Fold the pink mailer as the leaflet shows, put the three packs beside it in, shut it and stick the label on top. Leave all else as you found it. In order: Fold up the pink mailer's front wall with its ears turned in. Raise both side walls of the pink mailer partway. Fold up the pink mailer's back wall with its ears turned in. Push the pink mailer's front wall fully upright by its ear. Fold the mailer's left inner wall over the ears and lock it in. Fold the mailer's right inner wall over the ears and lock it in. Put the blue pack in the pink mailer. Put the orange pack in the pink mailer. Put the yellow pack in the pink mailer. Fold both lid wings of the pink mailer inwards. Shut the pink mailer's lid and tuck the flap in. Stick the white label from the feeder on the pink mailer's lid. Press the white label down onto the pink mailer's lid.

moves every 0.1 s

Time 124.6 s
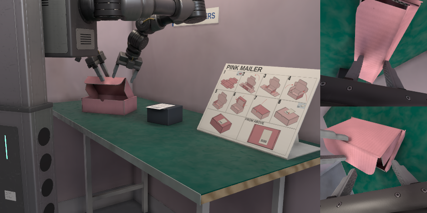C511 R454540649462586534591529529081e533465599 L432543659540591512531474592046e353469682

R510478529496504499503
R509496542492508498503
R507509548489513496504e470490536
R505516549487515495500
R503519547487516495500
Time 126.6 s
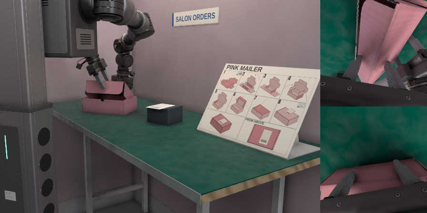C511 R445575690487599504594514468089e478480636 L433553661540591511531475592052e352477681

L502513507
L501513505
L500514502
L499513498
L498512495500500501506
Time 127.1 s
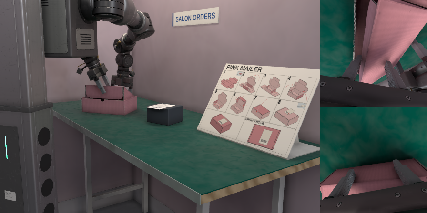C511 R445575690487599504594514468089e478480636 L433559661541591512531474591054e351482681

L497512492
L497512490500500500530
L496515487
L495519486e501512497
L496519489499500501500
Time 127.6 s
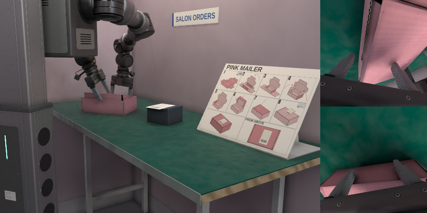C511 R445575690487599504594514468089e478480636 L431566656541590513531473591086e352487680

L498516494
L500512497
L500508498
hold
hold
hold
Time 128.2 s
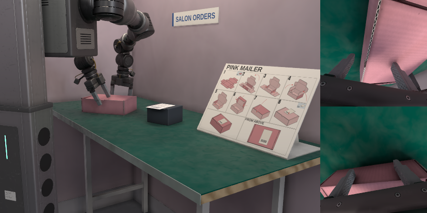C511 R445575690487599504594514468089e478480636 L430570655540591513531473591085e352491679

L500502499
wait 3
R500498500 L500500499
R500492499e501491500 L500495499e499494500
R500484500e501482500 L500486499e499485500
R500477500e501477500 L500477499e500478501
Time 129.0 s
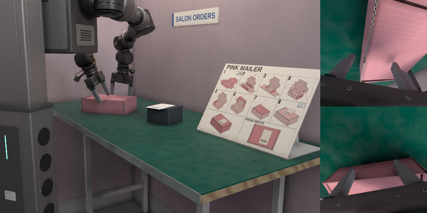C511 R445570690487599504594514468089e479476636 L430566655540591512531474591085e352488679

R499476499e501478500 L499475499e500477501
R500476500e501478500 L500476499e500478500
R500478500e500479500 L501478500e500479500
R500481500e500480500 L501481500e500480500
R500482499e500481500 L500481500e500481500
